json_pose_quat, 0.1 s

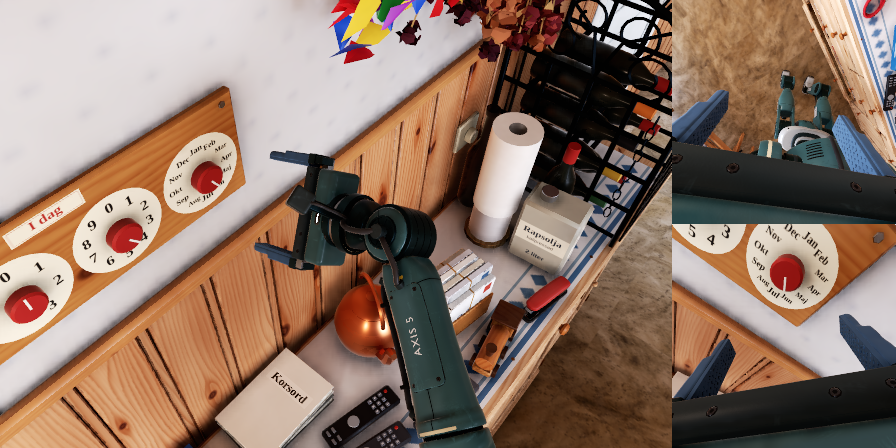R 438 -565 1482, 69 -61 -39, -22 -69 69, 110. L 386 229 1435, 0 0 -100, 0 -100 0, 110. Camera 383 -55 2058, -3 -63 -77, -100 6 0
{"right": {"position": [0.438, -0.565, 1.482], "rotation": [0.389, 0.833, 0.050, 0.390], "gripper": 0.110}, "left": {"position": [0.386, 0.229, 1.435], "rotation": [0.000, 1.000, 0.000, 0.000], "gripper": 0.110}}

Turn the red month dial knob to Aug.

{"right": {"position": [0.458, -0.563, 1.496], "rotation": [0.426, 0.797, 0.054, 0.425]}}
